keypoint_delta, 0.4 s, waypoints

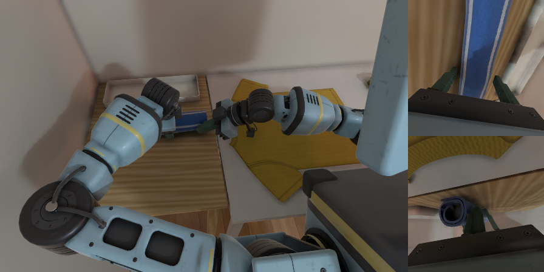R -10 574 457, -78 61 11, -4 13 -99, 0. L -114 571 480, -5 92 39, -10 -40 91, 82. Base. Camera 612, 0 80 60, 100 0 0

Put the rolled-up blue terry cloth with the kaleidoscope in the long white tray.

R500500500501500505500501496 L503508487499477521497499531
